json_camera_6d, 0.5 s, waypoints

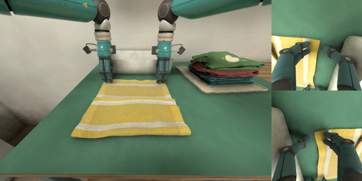R 111 -61 423, 0 86 52, 1 52 -86, 36, tips 0 -27 145, 12 26 146, -12 26 147. L -122 -64 424, 0 86 52, 0 -52 86, 36, tips 0 27 145, 12 -26 146, -12 -26 146. Base. Head 0 36. Camera 216, 0 -81 -58
{"right": {"position": [0.111, -0.061, 0.423], "rotation": [1.000, -0.007, 0.006, 0.009, 0.516, -0.857], "gripper": 0.036, "thumb": [0.000, -0.027, 0.145], "index": [0.012, 0.026, 0.146], "middle": [-0.012, 0.026, 0.147]}, "left": {"position": [-0.122, -0.064, 0.424], "rotation": [-1.000, 0.004, -0.004, -0.005, -0.516, 0.857], "gripper": 0.036, "thumb": [0.000, 0.027, 0.145], "index": [0.012, -0.026, 0.146], "middle": [-0.012, -0.026, 0.146]}, "base": [0.000, 0.000, 0.000], "head": [0.002, 0.621]}

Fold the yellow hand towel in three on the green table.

{"right": {"position": [0.110, -0.058, 0.425], "rotation": [1.000, -0.007, 0.006, 0.008, 0.516, -0.856], "gripper": 0.036, "thumb": [0.000, -0.028, 0.145], "index": [0.012, 0.027, 0.146], "middle": [-0.012, 0.026, 0.147]}, "left": {"position": [-0.122, -0.059, 0.426], "rotation": [-1.000, 0.004, -0.004, -0.005, -0.516, 0.857], "gripper": 0.036, "thumb": [0.000, 0.027, 0.145], "index": [0.012, -0.026, 0.146], "middle": [-0.012, -0.026, 0.146]}, "base": [0.000, 0.000, 0.000], "head": [0.003, 0.620]}
